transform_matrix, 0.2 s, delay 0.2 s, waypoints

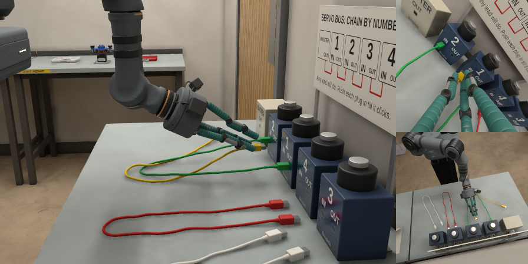R 609 205 882, 88 9 -46, 46 4 89, 19. Base. Camera 446 -684 1195, 5 95 -31, 100 -5 -1
matrix: -0.100 0.455 0.885 0.609 0.995 0.039 0.092 0.205 0.007 0.890 -0.457 0.882; gripper: 0.019
base: 0.000 0.000 0.000

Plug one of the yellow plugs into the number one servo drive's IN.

matrix: -0.019 0.457 0.889 0.628 1.000 0.010 0.016 0.182 -0.001 0.889 -0.457 0.862; gripper: 0.000
